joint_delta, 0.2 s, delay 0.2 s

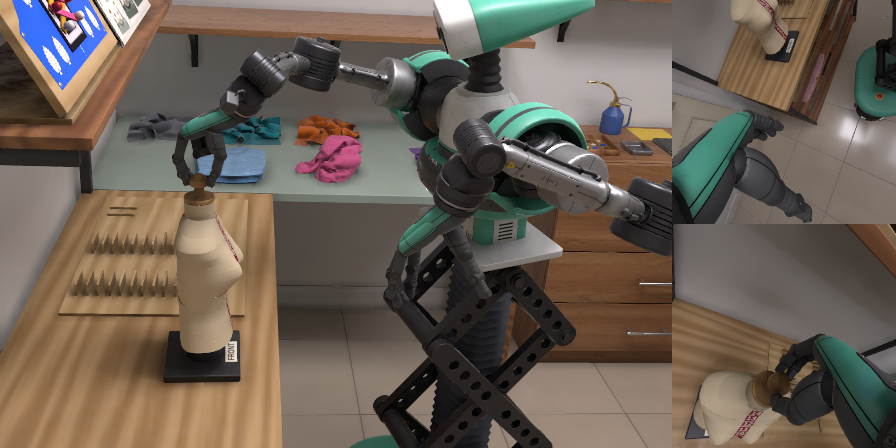R joints 110 -1 -89 61 65 -100 91, 586 39 371, 2 1 -100, 82 -57 1, 24, tips 15 29 124, 23 68 125, 5 67 125, -10 42 57, -22 42 51. L joints 69 97 -42 98 108 -101 -44, 338 494 362, -23 27 -93, -60 72 36, 96, tips 15 12 123, 21 -106 124, 4 -106 125, -13 -107 122, -28 -104 102. Torso joints 288. Base. Camera 843 1387 910, -32 -85 -41, -94 33 6

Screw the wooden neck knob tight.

R500439496408497443562485t503519494i498488497m500492497r500502499l500500500 B500500500
